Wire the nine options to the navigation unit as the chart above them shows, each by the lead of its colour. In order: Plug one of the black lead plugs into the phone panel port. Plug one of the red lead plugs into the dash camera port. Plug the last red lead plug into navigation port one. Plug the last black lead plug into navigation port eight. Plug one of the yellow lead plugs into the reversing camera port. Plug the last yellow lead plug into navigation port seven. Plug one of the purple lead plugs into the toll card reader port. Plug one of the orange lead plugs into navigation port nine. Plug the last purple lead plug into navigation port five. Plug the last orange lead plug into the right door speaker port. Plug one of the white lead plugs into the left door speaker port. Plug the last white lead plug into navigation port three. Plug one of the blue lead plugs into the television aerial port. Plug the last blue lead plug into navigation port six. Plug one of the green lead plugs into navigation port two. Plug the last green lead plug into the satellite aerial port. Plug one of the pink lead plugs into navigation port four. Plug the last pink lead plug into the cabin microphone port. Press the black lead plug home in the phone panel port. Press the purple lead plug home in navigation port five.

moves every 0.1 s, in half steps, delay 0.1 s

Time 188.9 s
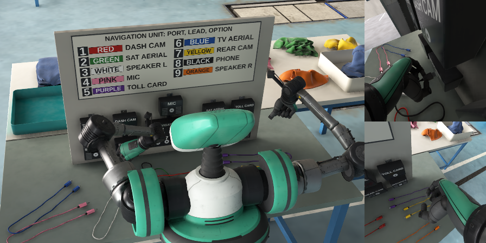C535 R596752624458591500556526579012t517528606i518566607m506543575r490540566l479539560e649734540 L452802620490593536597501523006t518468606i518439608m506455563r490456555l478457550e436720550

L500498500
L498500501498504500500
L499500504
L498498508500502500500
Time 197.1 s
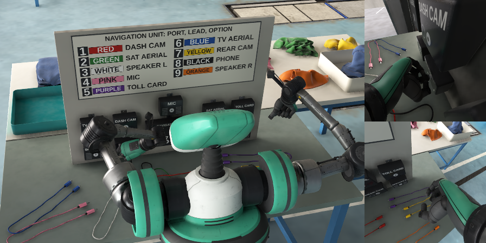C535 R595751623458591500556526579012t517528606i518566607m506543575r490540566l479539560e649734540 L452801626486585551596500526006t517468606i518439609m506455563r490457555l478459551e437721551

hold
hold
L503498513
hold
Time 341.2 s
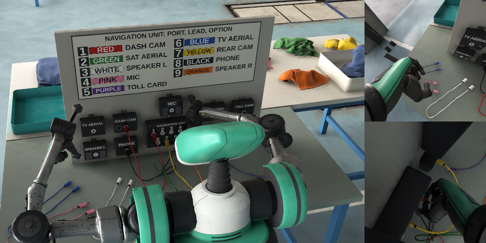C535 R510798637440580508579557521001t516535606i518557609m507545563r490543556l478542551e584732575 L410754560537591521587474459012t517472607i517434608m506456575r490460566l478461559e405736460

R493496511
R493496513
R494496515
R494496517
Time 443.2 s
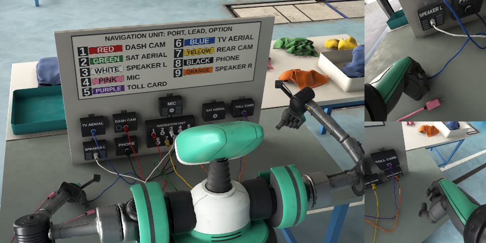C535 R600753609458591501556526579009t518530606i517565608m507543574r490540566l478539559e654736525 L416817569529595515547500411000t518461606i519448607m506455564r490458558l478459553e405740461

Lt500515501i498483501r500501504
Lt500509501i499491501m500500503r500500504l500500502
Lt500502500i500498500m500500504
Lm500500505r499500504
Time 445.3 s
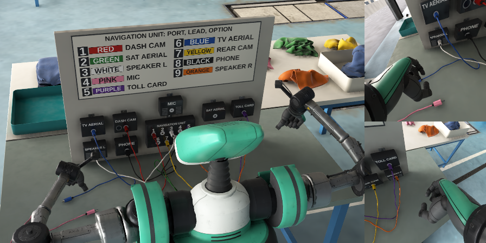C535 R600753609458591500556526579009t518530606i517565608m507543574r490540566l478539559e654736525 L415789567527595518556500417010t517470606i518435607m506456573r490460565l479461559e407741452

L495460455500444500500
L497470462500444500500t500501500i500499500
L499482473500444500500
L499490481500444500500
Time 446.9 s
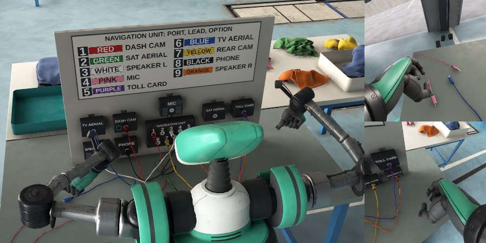C535 R600754609458591500556526579009t518530606i517565608m507543574r490540566l478539559e654736525 L413782552480594528580500559012t517472607i518434608m506457574r490460566l479461560e404731479

L498498493498444500500e518448552
L498498493498444500500e516458543
L498500491500444500500e515468537
L498502491500444500500e514476533
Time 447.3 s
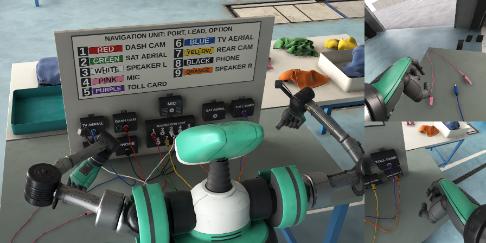C535 R600753609458591501556526579009t518530606i517565608m507543574r490540566l478539559e654736525 L412781550471594517550500587012t517472607i518434608m506457574r490460566l479461560e407721489

L499504489500446500500e513486530
L499504489500446500500e508492518
L497504487500446500500e506496516
L497504487500444500500e503500511
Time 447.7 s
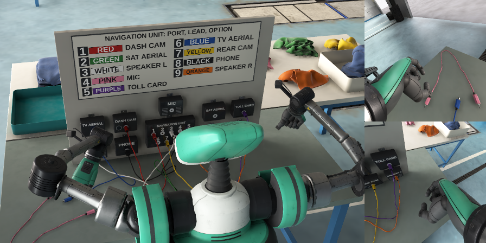C535 R600754609458591500556526579009t518530606i517565608m507543574r490540566l478539559e654736525 L412782548466594504512500599012t517472607i518434608m506457574r490460566l479461560e409717495

L497506487500444500500e500506506
L497506487500446500500e498510501
L498506485500446500500e497508497
L498504485500446500500
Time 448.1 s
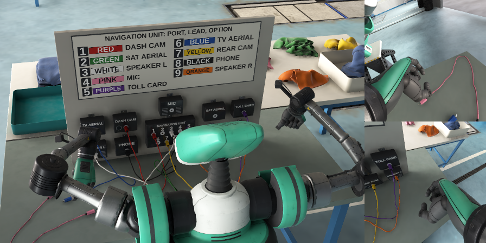C535 R600753609458591501556526579009t518530606i517565608m507543574r490540566l478539559e654736525 L411783545467594490472500596012t517472607i518434608m506457574r490460566l479461560e410718497

L495504486500446500500
L495504486500450500500
L497504489500460500500
L498504493500472500500
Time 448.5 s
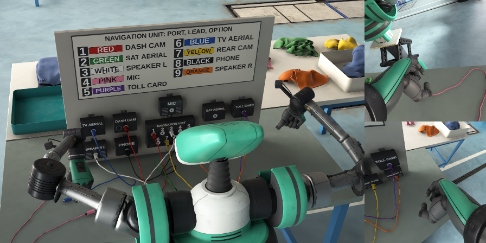C535 R600754609458591500556526579009t518530606i517565608m507543574r490540566l478539559e654736525 L411784541473594478438500578012t517472607i518434608m506457574r490460566l479461560e408720495

L499502496500486500500
hold
L500498500
hold
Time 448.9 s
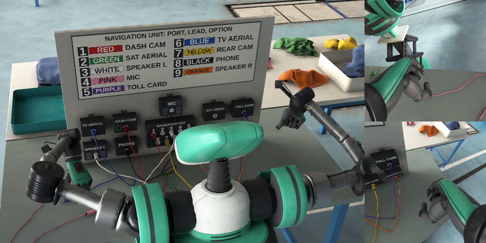C535 R600753609458591500556526579009t518530606i517565608m507543574r490540566l478539559e654736525 L411785540475594476431500572012t517472607i518434608m506457574r490460566l479461560e408721493

hold
B506500500
B515500500
B523500500
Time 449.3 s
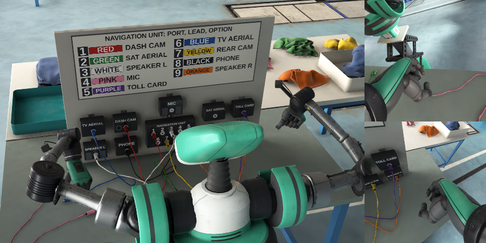C535 R600753609458591501556525579009t518530606i517565608m507543574r490540566l478539559e653736526 L410784541475594476431500572012t517472607i518434608m506457574r490460566l479461560e407721494

L498504508 B528500500
B531500500
B528500500
B520500500
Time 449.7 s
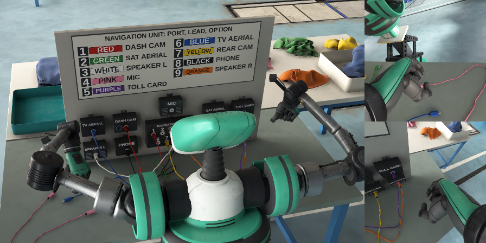C535 R597754622458591500556526578009t518530606i517565608m507543574r490540566l478539559e651736536 L407785554475594476431500573012t517472607i518434608m506457574r490460566l479461560e405721505

B510500500
hold
hold
hold
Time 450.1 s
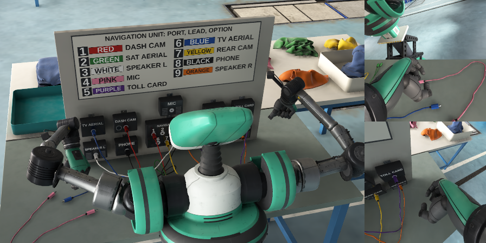C535 R596753626458591500556526579009t518530606i517565608m507543574r490540566l478539559e649736542 L406784557475594476431500572012t517472607i518434608m506457574r490460566l479461560e403721510

hold
hold
hold
hold
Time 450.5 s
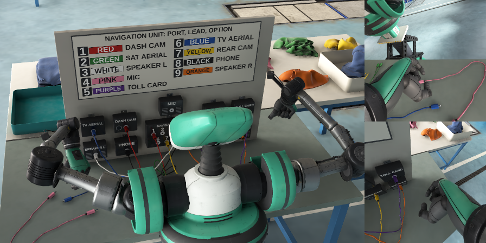C535 R596754626458591500556526579009t518530606i517565608m507543574r490540566l478539559e649736542 L406785558475594476431500573012t517472607i518434608m506457574r490460566l479461560e403721510

L498522508
L497546520
L495564528
L495570530
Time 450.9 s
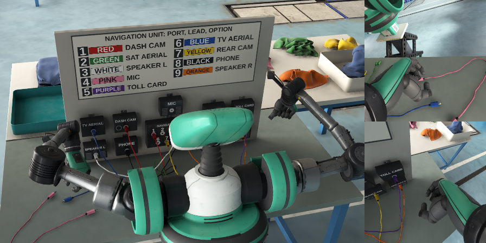C535 R596753625458591501556526579009t518530606i517565608m507543574r490540566l478539559e649736542 L406791560475594476431501572012t517472607i518434608m506457574r490460566l479461560e404722513

L495574530502500500500
L495570530e513536538
L496560524
L498546518
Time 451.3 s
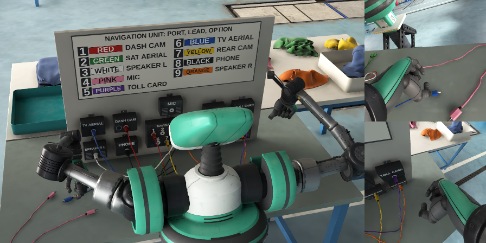C535 R596753626458591501556526579009t518530606i517565608m507543574r490540566l478539559e649736542 L405806566475594476431501572012t517472607i518434608m506457574r490460566l479461560e407728523

L498524510
hold
hold
hold
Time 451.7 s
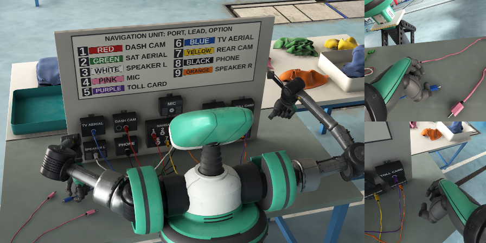C535 R596754626458591500556526579009t518530606i517565608m507543574r490540566l478539559e649736542 L404811568475594476431500572012t517472607i518434608m506457574r490460566l479461560e408732526

L500500500
L500502502
L490508514500496500500
L481514524500492500500
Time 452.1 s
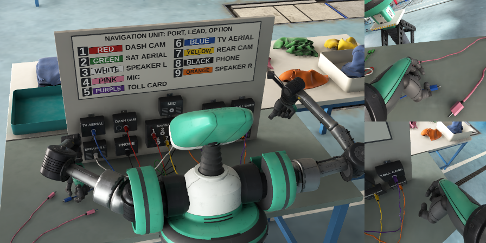C535 R596753626458591500556526579009t518530606i517565608m507543574r490540566l478539559e649736542 L404811569475594476431500572012t517472607i518434608m506457574r490460566l479461560e408732526

L482522522500492500500
L486524515
L492524506502498500500
L496520501
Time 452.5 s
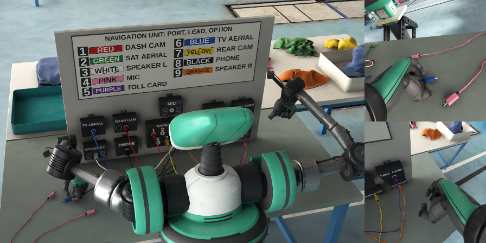C535 R596754626458591500556526579009t518530606i517565608m507543574r490540566l478539559e649736542 L401816573477594475428500569012t517472607i518434608m506457574r490460566l479461560e412736532

L499514498
hold
hold
Lt500498500i500502500
Lt500495500i500504500
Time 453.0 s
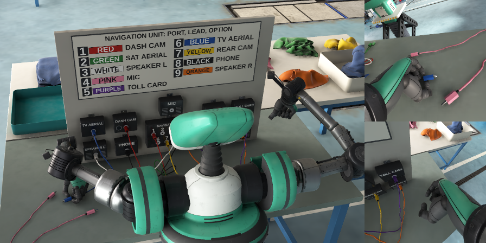C535 R596754626458591501556526579009t518530606i517565608m507543574r490540566l478539559e649736542 L400817573476594476427499569012t518472606i518434607m506457574r490460566l479461560e412737532

hold
Li500504501
Lt499498501i500504501
Li500504501
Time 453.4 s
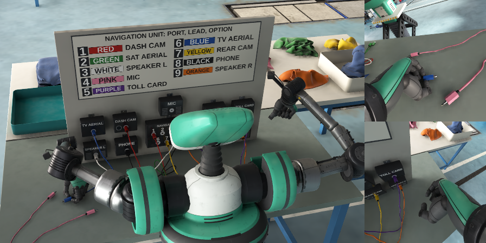C535 R596754625458591500556526579009t518530606i517565608m507543574r490540566l478539559e649736542 L401817573476594476427499569005t518468606i518438607m506457574r490460566l479461560e412737532

Lt499502500i500500501
Lt500495497i501506497m500500498r500500498l500500498
Lt501487493i502513492m500500497r500500497l501500497
Lt502482490i504517489m500500497r500500497
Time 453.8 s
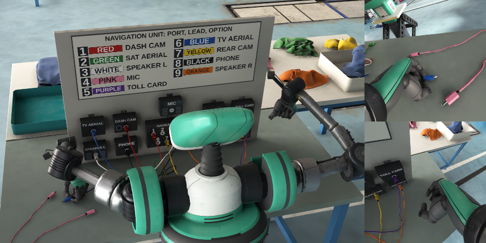C535 R596754625458591501556526579009t518530606i517565608m507543574r490540566l478539559e649736542 L401818573477594476427500569003t518467605i518441607m506457573r490460565l478461559e412737532

Lt502483491i503515491m500500497r500500497l501499497
Lt502482490i503516492m500500497r500500497
L499502498m500500497r500500497l500500498
Lt501482490m500500497r500500497l500500498
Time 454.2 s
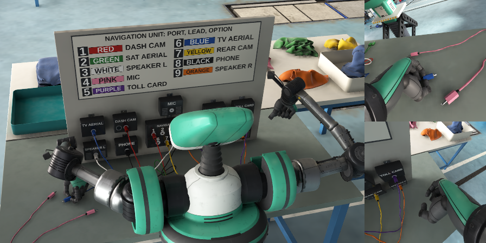C535 R596754626458591500556526579009t518530606i517565608m507543574r490540566l478539559e649736542 L400818573476594476427499569001t519465605i519442606m507457569r490460561l479460555e412737532

Lt501484492i502514493m500500497l500500498
Lt501484491i502515492m500500497r500499497l500499498
Lt502483490i503516491m500500497l500499498
Lt502482489i503517490l500499498
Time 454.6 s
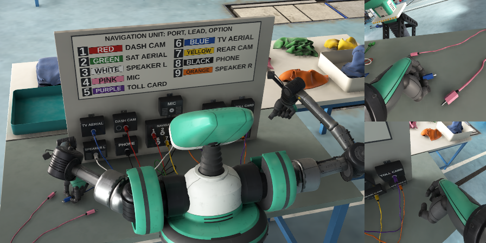C535 R596753626458591501556526579009t518530606i517565608m507543574r490540566l478539559e649736542 L400818573476594476427499569000t518464605i519443606m507456565r490460558l479460553e412737532

Lm500499498r499499499
hold
L500500500
L500480500r500499499l500499499
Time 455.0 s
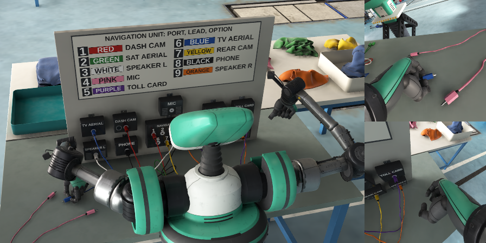C535 R596753626458591501556526579009t518530606i517565608m507543574r490540566l478539559e649736542 L400818573476594476427500569000t518464605i519443606m507456563r490459557l478459551e412737532

L500454500
L500440500t502485491i503514492m500499499r500499499
L500444498t502489495i502511495r500499499
L500464498t501492496i501508497
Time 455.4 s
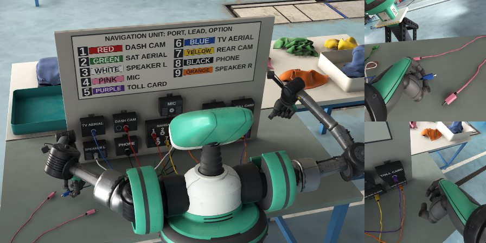C535 R596753626458591500556526579009t518530606i517565608m507543574r490540566l478539559e649736542 L400809573476594476427499569000t518464605i519443607m507455562r490458556l478458551e411734530

hold
Lt501490495r500499500
hold
L500496498
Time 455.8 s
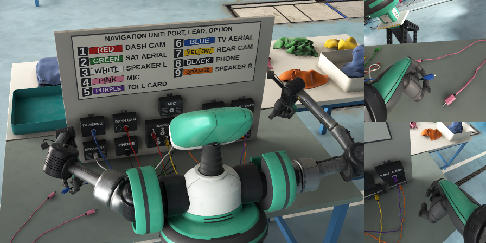C535 R596754626458591500556526579009t518530606i517565608m507543574r490540566l478539559e649736542 L400806573476594476427500569002t518465606i518443608m507455562r490457555l478458550e410732529

L506474491501506502500
L514448479505516505500
L529420460511530507500e471448429
L543406445514542510500i502509495m500500501
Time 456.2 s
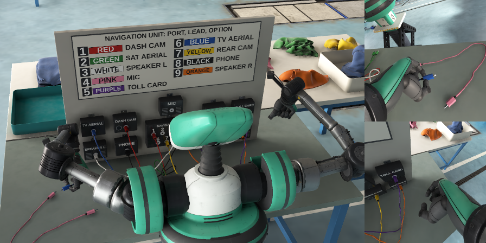C535 R596754626458591500556526579009t518530606i517565608m507543574r490540566l478539559e649736542 L402798570472594480433496574002t518465606i518443608m507455562r490457556l478458550e408728525

L557406444516548510500t502487493i502511493
L568420453516550510500t502485492i503513493
L581440475515552508500t502483490i503514491
L595460493512554503500t503482489i504516490
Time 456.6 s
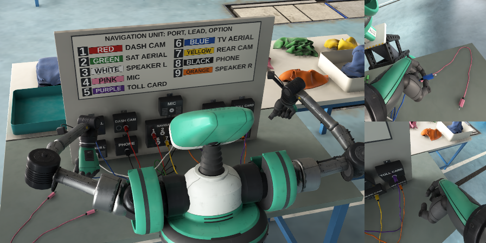C535 R596753625458591500556526579009t518530606i517565608m507543574r490540566l478539559e649735541 L414780560461592504464481591001t518465606i518443607m506455563r490457556l478458550e403721506

L609478511510554501500t503480488i504518489e517468531
L618492522508554500500e530458559
L623498527506554500500i504517489e538456571
L623498529507554498500
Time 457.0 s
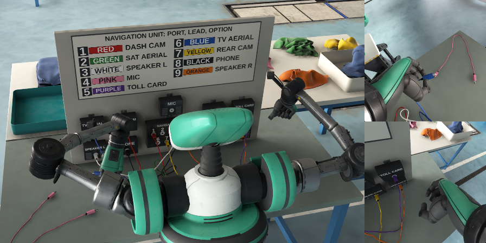C535 R596754626458591501556526579009t518530606i517565608m507543574r490540566l478539559e649736542 L437776563466590526502473596001t519464606i519443607m506455563r490457556l478458550e405715511

L623500529509554496500
L622502531508554494500
L622502531508554494500
L622502533508556494500e567476569
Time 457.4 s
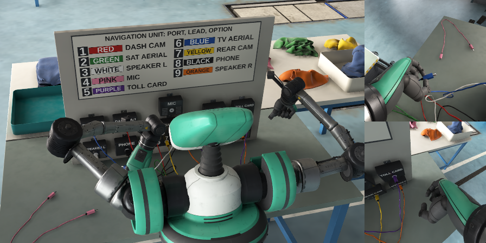C535 R596753626458591501556526579009t518530606i517565608m507543574r490540566l478539559e649736542 L463776570480589542538468587001t519464606i519443607m506455563r490457556l478458550e416708527

L615504535508556492500e567482560
L605508543508556492500e559492552
L583518556509556488500
L558530571510554486500
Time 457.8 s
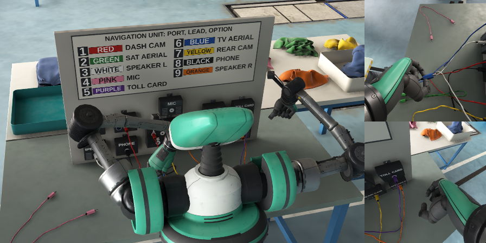C535 R596753626458591501556526579009t518530606i517565608m507543574r490540566l478539559e649736542 L486777579502586550567461564001t519464606i519443607m506455563r490457556l478458550e429704540

L529540588511554482500
L509548601509552480500
L495550602509544480500
L488550596506534483500e483540504
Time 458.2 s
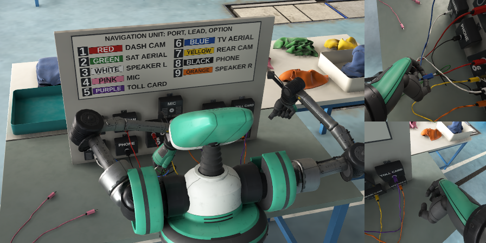C535 R596753626458591500556526579009t518530606i517565608m507543574r490540566l478539559e649736542 L493786597532581550579449533001t519464606i519443607m506455563r490457556l478458550e429711544

L484544589504522491500
L482538580503510497500
L483530568
L486526556500502498500
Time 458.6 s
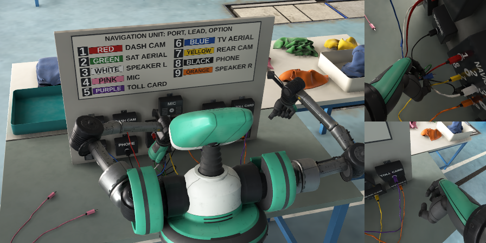C535 R596753626458591501556526579009t518530606i517565608m507543574r490540566l478539559e649736542 L490794615543577547579443521001t519464606i519443607m506455563r490457556l478458550e428718546

L489516534t502480488i504519488
hold
Lt502481489i504518489
Lt501486492i503514492m500500499
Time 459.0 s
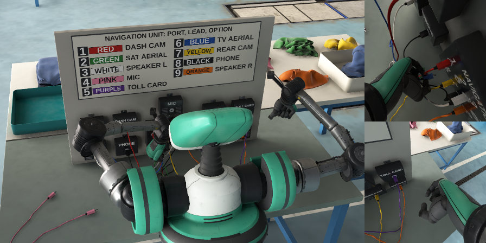C535 R596753626458591500556526579009t518530606i517565608m507543574r490540566l478539559e649736542 L489797621544577546579443521000t518464606i519443607m506455563r490457556l478458550e430722549

L500500502500498500500t501490495i502510495r500500499
L498502508498494500500t501491496i502509496
L499500514496490499500i502509495
L498500518496488499500
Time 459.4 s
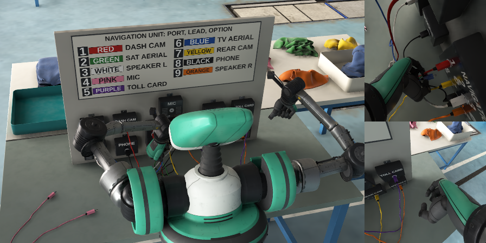C535 R596753626458591500556526579009t518530606i517565608m507543574r490540566l478539559e649736542 L488797622543577547578443523001t518465606i519443608m507455562r490457555l478458550e430722549

L495500521498490500500
L494500525498494500500
L494498525
L496498517
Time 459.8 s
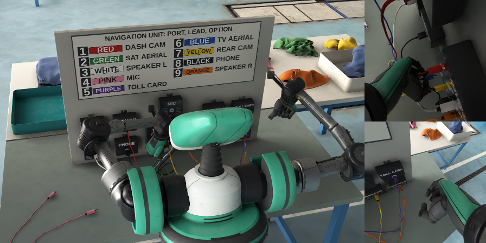C535 R596753626458591501556526579009t518530606i517565608m507543574r490540566l478539559e649736542 L487797627540578548577443529001t518465607i519443607m507455562r490457555l478458550e433723551

hold
L500500500
hold
hold
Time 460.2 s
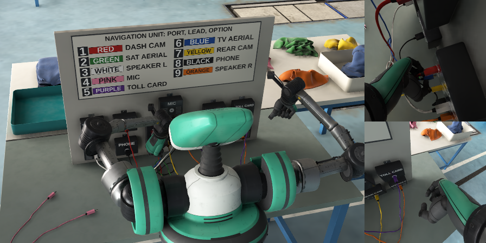C535 R596753626458591500556526579009t518530606i517565608m507543574r490540566l478539559e649736542 L487797628540578548577443529001t518465607i519443607m507455562r490457555l478458550e434723552

L500500500500498500500
L498500501500496500500
L498502501500496500500
L499502504500496500500
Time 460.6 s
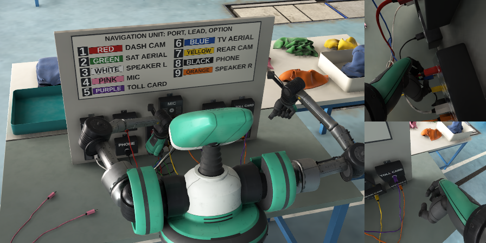C535 R596753626458591500556526579009t518530606i517565608m507543574r490540566l478539559e649736542 L487797628539578549576443531001t518465607i519443607m507455562r490457555l478458550e434723552

L499500506
L498500510
L499500510
L499500510t501488494i501510495m500500501r500500501
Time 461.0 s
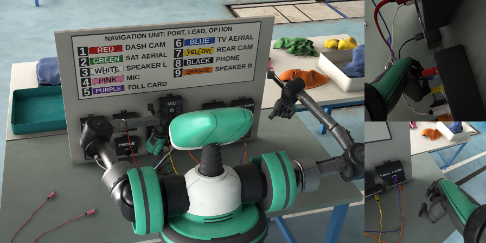C535 R596753625458591501556526579009t518530606i517565608m507543574r490540566l478539559e649736542 L486797629539578549576443532001t517465607i519443607m507455562r490457555l478458550e435724553

L499500512t502486493i502512494
L499500514t503484491i503514492
L499498512t503483490i503515491
L499496512t504481489i504517490
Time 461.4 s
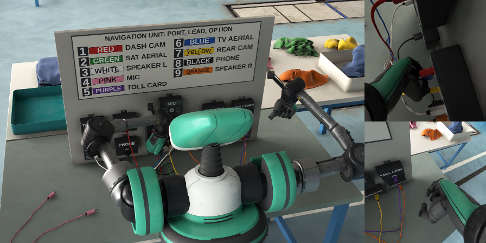C535 R596753625458591501556526579009t518530606i517565608m507543574r490540566l478539559e649736542 L486798631538578549576443532001t516465606i519443607m506455563r490457556l478458550e436724553

L499494512t504480487i504519488
L499494512
L497494512
L497494514t505481488
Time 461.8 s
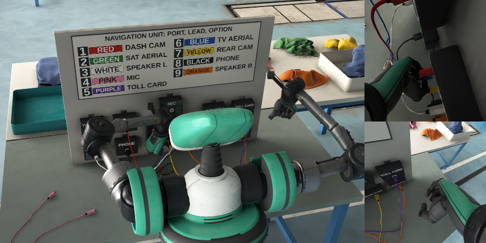C535 R596753625458591501556526579009t518530606i517565608m507543574r490540566l478539559e649736542 L486797631538578549576443532000t515464605i519443607m506454563r490457556l478458550e436724553

hold
L498496516
L498496518
hold
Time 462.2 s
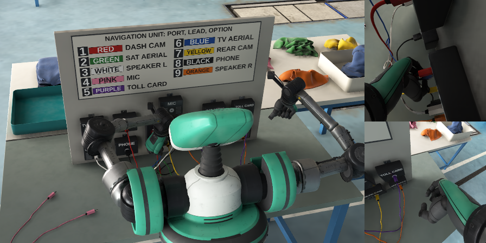C535 R596753625458591501556526579009t518530606i517565608m507543574r490540566l478539559e649736542 L486797631538578549576443532000t515463605i519443607m506454563r490457556l478458550e436724553

L496496516
hold
hold
L500498502
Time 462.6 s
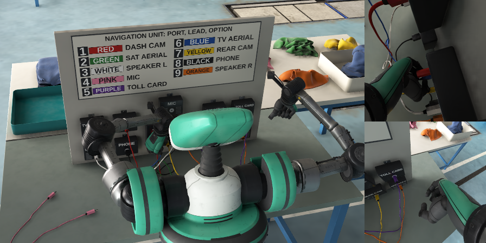C535 R596753625458591501556526579009t518530606i517565608m507543574r490540566l478539559e649736542 L486797632538578549575443532000t516464605i519443607m506454563r490457556l478458550e436725554

L501500496t504481489i504519488
L501500496t503487492i503513492m500501502r500501502l501501502
Lt502498500i501502498m500502507r500501504l501503504
Lt501506501i499494500m500500508r500503507l500501505
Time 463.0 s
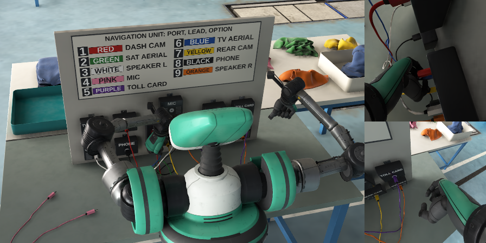C535 R596754626458591500556526579009t518530606i517565608m507543574r490540566l478539559e649736542 L486797632538578549576443532000t516464606i518443607m506455564r490458557l478459552e436724553

Lt501507502i499492501m500501509r500502507l501502507
Lt501507502i499493501m500500506l500501505
Lt500503500m500501505l501501503
Lt500500499i500499500m500500503r500500502l500500501
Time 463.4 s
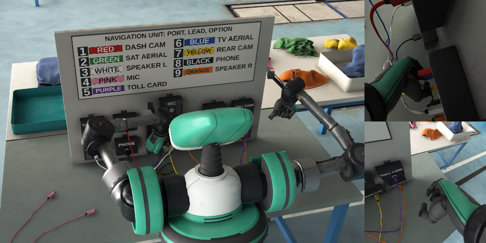C535 R596754626458591500556526579009t518530606i517565608m507543574r490540566l478539559e649736542 L486797632539578549576443532011t518472608i518435608m506456574r490460565l479461559e436724553

L501500496502500500500i500501500
L504498484507496504500
L507496471513490505500
L509496465515488506500e494476490
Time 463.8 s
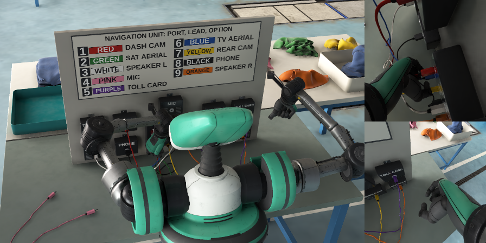C535 R596754626458591500556526579009t518530606i517565608m507543574r490540566l478539559e649736542 L487797630536577552576443531010t518471607i518435608m506456576r490460566l479461559e435724553

L508496467513490505500m500500499
L505496481
L502500492502498500500m500500498
hold
